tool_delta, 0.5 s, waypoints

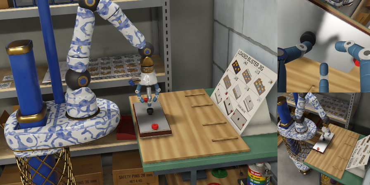R 5 664 1470, -1 100 -1, -6 1 100, 48, tips 0 -32 147, 28 16 147, -27 16 147. Base. Camera 766, -3 39 92, 100 6 0

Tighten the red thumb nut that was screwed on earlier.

R503556499500500427501t500499500i500500500m500500500
